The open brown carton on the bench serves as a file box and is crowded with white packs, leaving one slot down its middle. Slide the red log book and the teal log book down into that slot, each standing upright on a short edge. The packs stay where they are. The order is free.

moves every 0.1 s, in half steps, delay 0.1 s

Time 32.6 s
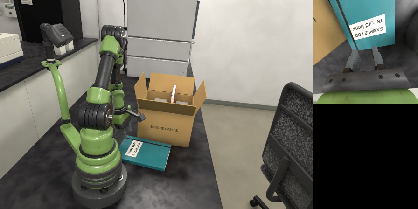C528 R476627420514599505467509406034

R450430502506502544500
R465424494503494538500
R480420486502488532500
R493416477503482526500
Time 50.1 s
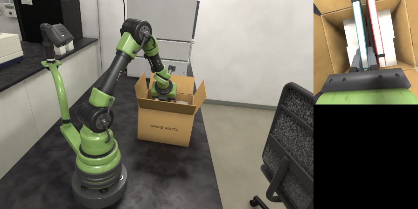C528 R519600448517579559598494480014

R500498500500500500505
hold
hold
hold
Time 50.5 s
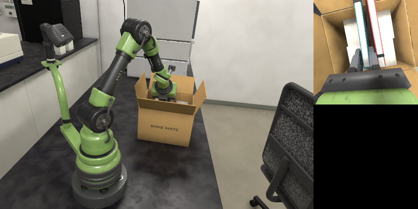C528 R519600448517579559598494480019

R500498500
R498492498
R498482496
R495470493
R493458491
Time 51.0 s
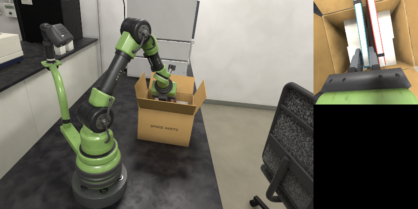C528 R519598447517579559598494480019

R492442487
R492430485
R492422481
R492422481
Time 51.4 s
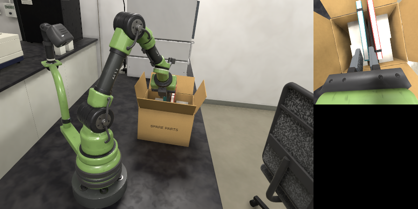C528 R517588445517579559598494480019

R494436483
R496460488
hold
hold
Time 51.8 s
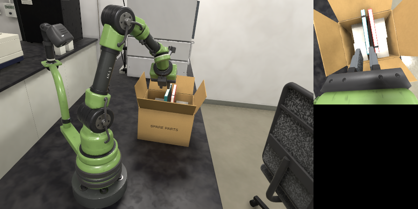C528 R516579443517579559598494480019

hold
hold
R493490491500500500540
R485480480500500500540
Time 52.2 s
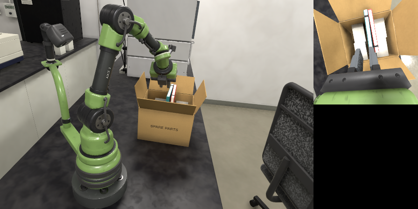C528 R516578443517579559598494480021

R473468465500500500540
R466458454500500500540
R463454450500500500532
R466458452
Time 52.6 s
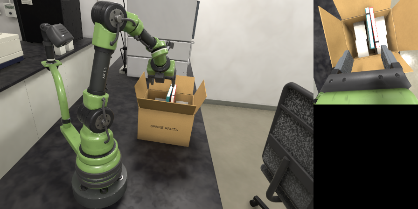C528 R512573437517579559598494480093

R473466463
R481476474
R488486485
hold
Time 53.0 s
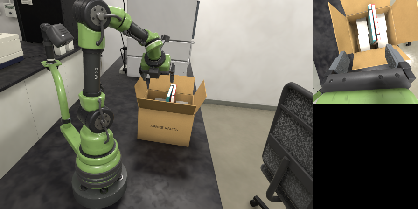C528 R508568431517579559598494480094

hold
hold
hold
hold
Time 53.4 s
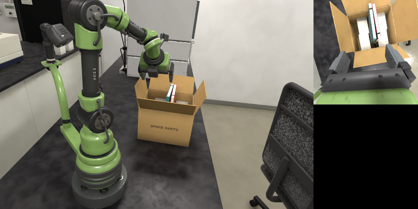C528 R507567431517579559598494480094

hold
hold
hold
hold
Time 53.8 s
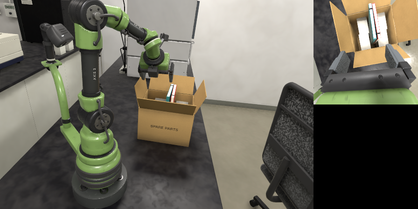C528 R507567431517579559598494480094

hold
hold
hold
hold
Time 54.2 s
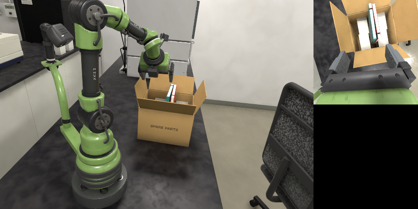C528 R507567431517579559598494480094

done
